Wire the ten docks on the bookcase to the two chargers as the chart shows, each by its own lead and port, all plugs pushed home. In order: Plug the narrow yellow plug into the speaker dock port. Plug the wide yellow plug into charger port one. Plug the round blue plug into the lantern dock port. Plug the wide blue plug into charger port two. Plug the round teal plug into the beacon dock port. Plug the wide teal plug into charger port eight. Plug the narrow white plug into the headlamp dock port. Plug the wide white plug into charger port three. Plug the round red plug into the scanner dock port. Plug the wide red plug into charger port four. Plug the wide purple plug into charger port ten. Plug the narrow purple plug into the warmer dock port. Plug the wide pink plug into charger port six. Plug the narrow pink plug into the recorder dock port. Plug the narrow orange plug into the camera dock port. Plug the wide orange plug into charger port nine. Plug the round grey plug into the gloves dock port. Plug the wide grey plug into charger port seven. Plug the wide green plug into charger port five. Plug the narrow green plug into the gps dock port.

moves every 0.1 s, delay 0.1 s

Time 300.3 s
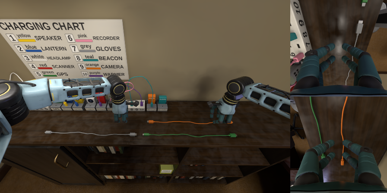C543 R595626342500600500499500600018t519483631i519517631m481518631r481483631e614556270 L470626342499600499501500400016t519515631i519484631m481484631r481516631e410549296 E500543

B499447500
B500452500
B500458500
B500466500
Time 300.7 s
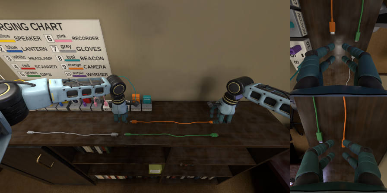C543 R595626342500600500499500600018t519483631i519517631m481518631r481483631e613556270 L469626342499600500501500400016t519515631i519484631m481484631r481516631e409549296 E500543

B500475500
B500484500
B500493500
hold
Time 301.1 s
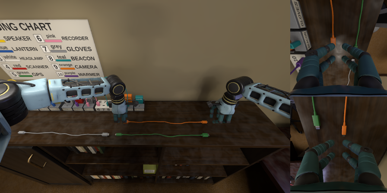C543 R594626342500600500499500600018t519483631i519517631m481518631r481483631e615556270 L469626342499600499501499400016t519515631i519484631m481484631r481516631e411549295 E500543

hold
hold
hold
hold
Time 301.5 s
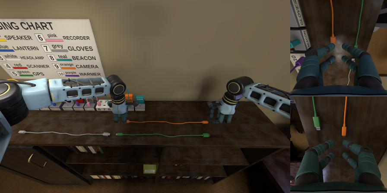C543 R595626342500600500499500600018t519483631i519517631m481518631r481483631e618556270 L470626342499600499501499400016t519515631i519484631m481484631r481516631e414549295 E500543

hold
hold
hold
R488503502 L505506502t500504500i500497500m500497500r500503500
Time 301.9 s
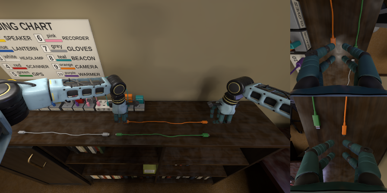C543 R595626342500600500499500600018t519483631i519517631m481518631r481483631e617556270 L470626342499600499501499400016t519515631i519484631m481484631r481516631e413549295 E500543

R477509505 L514513506500501500500
R464516509 L522521510r500503500
R459521511 L523525512501501499500
R467522508 L517524508501501499500
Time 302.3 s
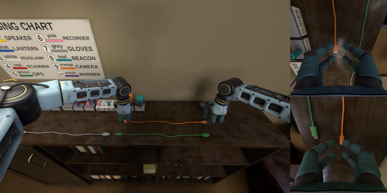C543 R587630345501600500499500600018t519483631i519517631m481518631r481483631e614558274 L475631345499600499500499400022t519519631i519481631m481481631r481519631e418552298 E500543

R480520503 L508519503
R491515499 L502513499
R496511498501500500500 L500509497
L499505498
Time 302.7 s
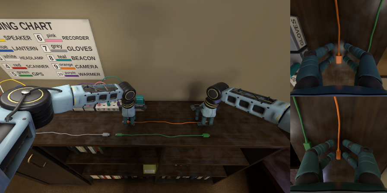C543 R580638346501600500499500600018t519483631i519517631m481518631r481483631e610561279 L479638347500600499499499400022t519519631i519481631m481481631r481519631e424557299 E500543

R500502499
hold
hold
Rt500504500i500495500m500495500r500505500 Lt500495500i500505500m500505500r500495500
hold
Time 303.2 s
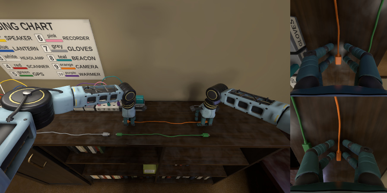C543 R580639347501600500499500600018t519483631i519517631m481518631r481483631e609562280 L479639347500600500499500400022t519519631i519481631m481481631r481520631e424558300 E500543

Rt500504500r500505500 Li500505500
Rt500504500i500495500m500495500r500505500 Lt500495500i500505500m500505500r500495500
Rt500504500i500495500m500499500r500501500 Lt500495500i500505500m500501500r500495500
Rt500504500i500495500m500500499 Lt500495500i500505500r500499500
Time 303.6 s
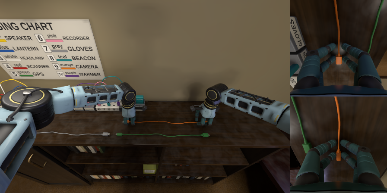C543 R580639347501600500499500600007t519488631i519511631m481513631r481487632e609562280 L479639347500600500499500400010t519513631i519487631m481485631r481516631e424558300 E500543

Rt500505500i500495500m500500499 Lt500495500i500505500m500499500
Rt500505500i500495500 Lt500495500i500505500
Rt500505500i500495500 Lt500495500i500505500
Rt500505500i500495500 Lt500495500i500505500
